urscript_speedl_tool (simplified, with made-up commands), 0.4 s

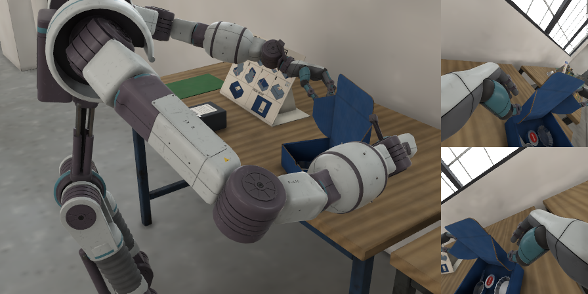R 439 730 1364, -26 52 81, 95 0 31, 24, tips 22 36 154, 30 81 155, 6 81 155. L 336 728 1750, 19 52 -83, -98 0 -22, 24, tips 21 -36 153, 30 -80 154, 6 -80 154. Base. Camera 1741, -1 47 88, 100 2 0

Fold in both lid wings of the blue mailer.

right: speedl(in_tool([-0.014, 0.003, 0.013, -0.06, 0.09, 0.04]), a=5)
right: rq_move(203)
right: set_thumb([0.000, 0.000, 0.000])
right: set_index([0.000, 0.000, 0.000])
right: set_middle([0.000, 0.000, 0.000])
left: speedl(in_tool([-0.015, -0.005, 0.014, 0.05, 0.09, -0.04]), a=5)
left: rq_move(203)
left: set_thumb([0.000, 0.000, 0.000])
left: set_index([0.000, 0.000, 0.000])
left: set_middle([0.000, 0.000, 0.000])
set_base([0.000, 0.000, 0.000])
